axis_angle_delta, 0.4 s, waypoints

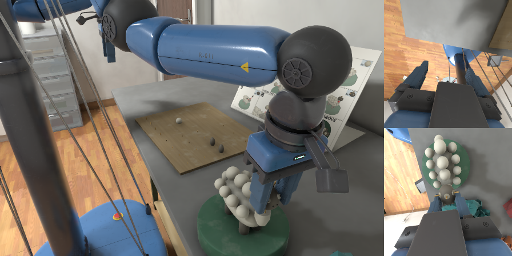R 290 -647 149, 0 18 -98, 100 1 0, 36. L 177 216 201, -7 0 -100, 0 -100 0, 94. Base. Camera 59 -916 454, 32 82 -47, 92 -38 -4

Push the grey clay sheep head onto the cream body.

right position: 0.1 0.2 -1.0; rotation: -0.88 0.28 -0.39 1.3; gripper: 2.6
left position: 0.0 0.0 0.0
